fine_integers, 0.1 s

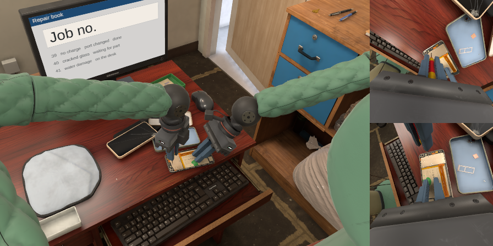R 608 -194 21, 15 66 -74, 97 -22 0, 13. L 629 -114 60, -1 -1 -100, 48 -88 0, 13. Base. Camera 95 211 824, 58 -40 -71, -53 -85 4
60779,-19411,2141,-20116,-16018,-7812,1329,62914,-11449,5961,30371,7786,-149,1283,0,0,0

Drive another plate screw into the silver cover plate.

60700,-19397,1575,-20160,-16052,-7712,1338,62909,-11537,5926,27650,14782,-263,0,-6,-2,0
